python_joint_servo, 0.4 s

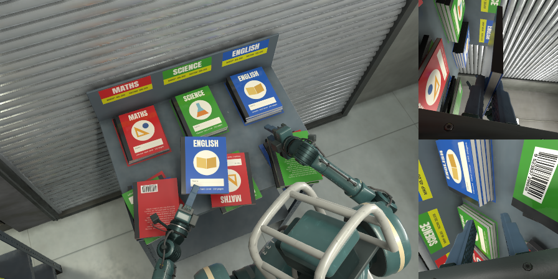R joints 18 33 -28 117 14 -67 -60, 532 -189 986, 78 13 -61, -60 -14 -79, 36. L joints -15 45 -18 123 -37 9 -25, 416 139 1023, 73 -68 4, -10 -5 99, 12. Torso joints 485. Base. Camera -15 287 2302, 41 -18 -90, -37 -93 2
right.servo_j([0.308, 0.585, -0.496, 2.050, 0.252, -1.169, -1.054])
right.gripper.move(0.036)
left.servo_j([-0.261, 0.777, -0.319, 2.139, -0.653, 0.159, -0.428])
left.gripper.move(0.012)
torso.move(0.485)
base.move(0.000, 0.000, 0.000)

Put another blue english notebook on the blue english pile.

right.servo_j([-0.051, 0.390, -0.626, 2.281, -0.580, -1.017, -0.714])
left.servo_j([0.000, 0.475, -0.663, 2.086, -0.771, -0.399, -0.495])
left.gripper.move(0.000)
